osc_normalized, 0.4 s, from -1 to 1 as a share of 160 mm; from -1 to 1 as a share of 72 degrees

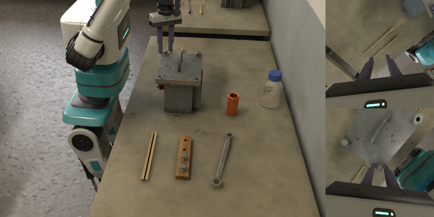R 298 93 1091, 0 0 -100, -87 -50 0, 35. L 300 375 1134, 0 -1 -100, -52 -85 1, 47. Base. Camera 476 -1282 1784, -11 80 -59, 99 14 0

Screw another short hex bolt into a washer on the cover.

[0.064, -0.235, 0.375, 0.000, 0.000, 0.210, 0.45, 0.000, 0.000, 0.000, 0.000, 0.000, 0.000, 0.27, 0.000, 0.000, 0.000]
